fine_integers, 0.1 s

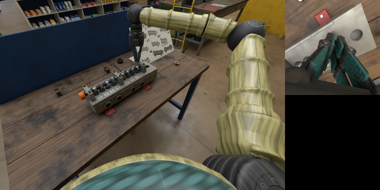R 779 -266 178, 1 0 -100, -46 -89 0, 6. Base. Camera 124 -32 571, 63 -26 -73, -38 -92 0
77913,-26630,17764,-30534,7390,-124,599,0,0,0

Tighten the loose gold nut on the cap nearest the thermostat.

77978,-26609,17737,-28195,13890,-117,0,-5,10,0
